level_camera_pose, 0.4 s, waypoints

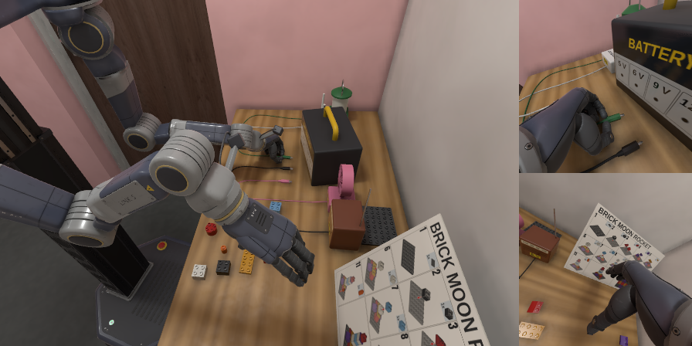R -6 457 242, 0 100 0, 94 0 -34, 96, tips 15 -12 123, 21 106 124, 4 106 125, -13 107 122, -28 104 102. L 36 694 741, 44 89 -9, -20 0 -98, 1, tips 18 -33 107, 19 -55 108, 6 -43 74, -10 -40 66, -21 -39 60. Base. Camera 693, -5 72 69, 100 7 0
R498614311500600500594500466096t500500500i500500500m500500500r500500500l500500500 L509674435544589491480500402001t500500500i500500500m500500500r500500500l500500500 B500500500

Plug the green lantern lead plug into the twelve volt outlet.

R499614311500600500594500466096 L509674435544589491480500402000t500497499i500504498m500500495r500500495l500500495
